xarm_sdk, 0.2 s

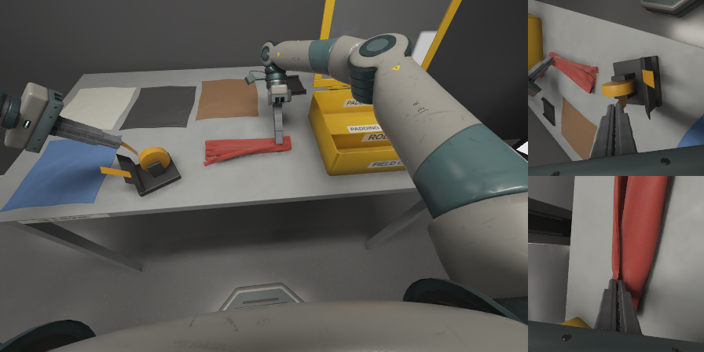R 621 -105 884, -64 0 -77, 77 -1 -64, 2. L 540 340 1001, 29 -54 -79, -37 70 -62, 1. Base. Head -6 54. Camera 128 -5 1380, 58 -6 -82, -10 -100 0
right.set_servo_cartesian([620.7, -105.4, 884.0, -140.2, 0.4, 89.8])
right.set_gripper_position(11)
left.set_servo_cartesian([539.8, 340.1, 1000.9, -142.0, 0.0, -152.3])
left.set_gripper_position(8)
base.move(0.0, 0.0, 0.0)
head.move(-5.7, 54.4)

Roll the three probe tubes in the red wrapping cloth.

right.set_servo_cartesian([620.8, -105.3, 883.8, -140.1, 0.4, 89.8])
right.set_gripper_position(0)
left.set_servo_cartesian([540.6, 338.2, 1003.6, -141.9, 0.0, -152.2])
left.set_gripper_position(0)
base.move(0.1, 0.0, 0.0)
